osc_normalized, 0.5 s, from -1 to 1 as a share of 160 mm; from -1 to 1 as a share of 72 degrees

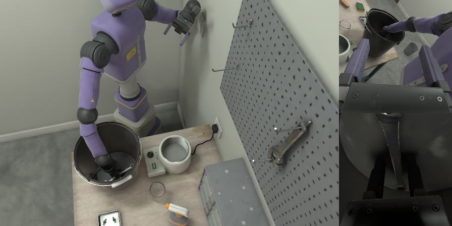R 206 -406 24, 18 4 -98, -91 39 -15, 28. L 235 81 543, 7 -99 -13, -90 -12 42, 68. Camera 669 -641 1321, -28 44 -85, 85 53 0

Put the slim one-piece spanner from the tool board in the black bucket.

[-0.005, -0.008, 0.530, 0.000, 0.002, 0.000, -1.00, 0.001, -0.003, 0.000, 0.000, 0.000, 0.000, -1.00]
